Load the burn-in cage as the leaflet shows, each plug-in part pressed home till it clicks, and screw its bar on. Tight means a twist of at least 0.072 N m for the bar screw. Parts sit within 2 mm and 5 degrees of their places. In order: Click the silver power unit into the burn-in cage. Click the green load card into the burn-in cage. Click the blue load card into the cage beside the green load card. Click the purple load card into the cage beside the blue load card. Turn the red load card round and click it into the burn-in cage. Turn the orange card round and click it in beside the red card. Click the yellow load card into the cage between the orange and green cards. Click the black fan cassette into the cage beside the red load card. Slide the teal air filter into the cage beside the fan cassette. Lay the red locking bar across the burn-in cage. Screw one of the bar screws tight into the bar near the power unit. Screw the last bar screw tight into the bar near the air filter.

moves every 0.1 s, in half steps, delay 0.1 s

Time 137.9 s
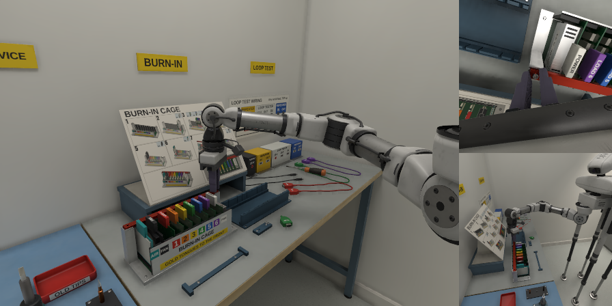C517 R489587428501600501470501405014e578538420

hold
hold
R500500500500508500500
R500500500500548500500
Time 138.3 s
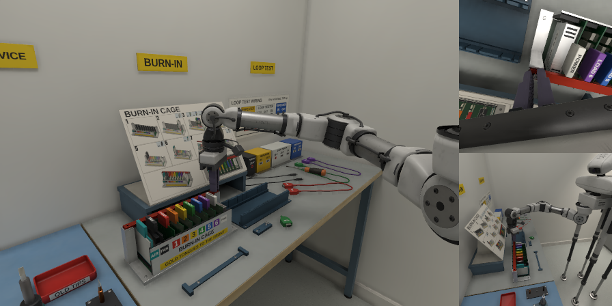C517 R489587428501600501470501405008e578538420

R500500500500592500500e500500500
R500500500500618500500
R500500500500624500500
R500500500500626500500
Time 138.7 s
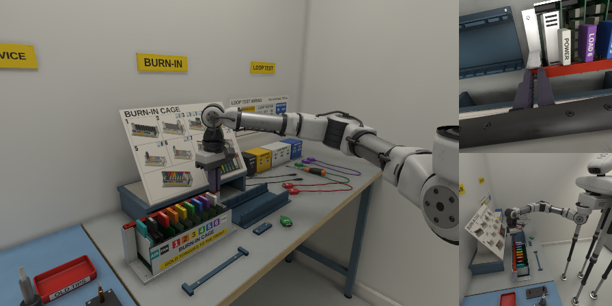C517 R489587428501600501419501441008e578538420

R500500500502626499500e500500500
R500500500502626499500
R500500500500624500500
R500500500501624502500
